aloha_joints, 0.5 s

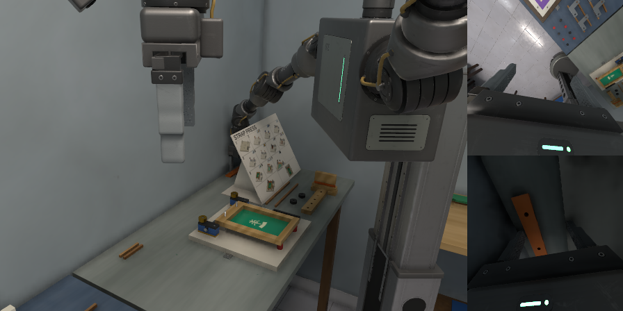R joints 41 59 -106 29 -32 32 23, 304 -755 16, 0 0 -100, -85 52 0, 84. L joints -15 139 16 104 -69 44 127, 427 477 587, 0 0 -100, 0 -100 0, 110. Torso joints 929. Base. Camera 381 856 703, -3 -93 -36, -100 2 2
[-0.261, 2.429, 0.280, 1.823, -1.212, 0.761, 2.211, 1.00, 0.717, 1.031, -1.855, 0.500, -0.550, 0.551, 0.404, 0.76, 0.929, 0.000, 0.000, 0.000]

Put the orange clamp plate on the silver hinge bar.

[-0.262, 2.429, 0.280, 1.823, -1.212, 0.761, 2.211, 1.00, 0.722, 1.023, -1.865, 0.489, -0.558, 0.555, 0.404, 0.11, 0.929, 0.000, 0.000, 0.000]
